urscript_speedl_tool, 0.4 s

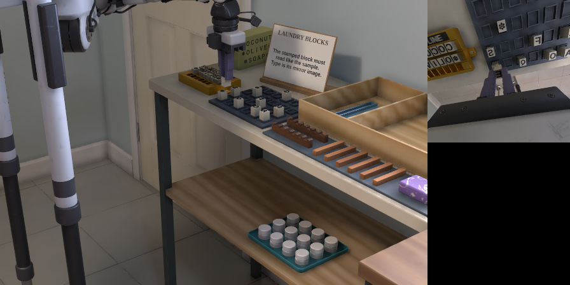R 22 607 1779, 0 100 -1, 57 -1 -82, 15. Base. Camera 690, -1 41 91, 100 2 0

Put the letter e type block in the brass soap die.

speedl(in_tool([0.056, -0.246, -0.003, 0.00, 0.00, 0.00]), a=5)
rq_move(255)
set_base([0.000, 0.000, 0.000])
